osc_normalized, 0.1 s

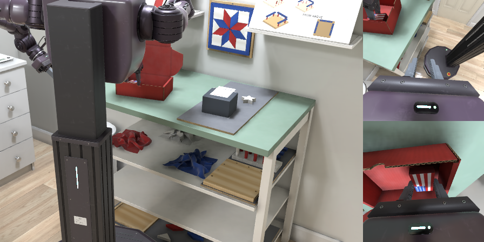R 531 58 46, 37 -2 -93, 3 100 -1, 49. L 300 290 109, 0 -75 -67, -100 0 0, 32. Base. Camera -1248 -579 730, 88 20 -42, 24 -97 4

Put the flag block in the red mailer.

[-0.002, 0.001, -0.038, 0.000, 0.000, 0.000, 0.17, 0.000, 0.000, 0.000, 0.000, 0.000, 0.000, 0.41, 0.000, 0.000, 0.000]
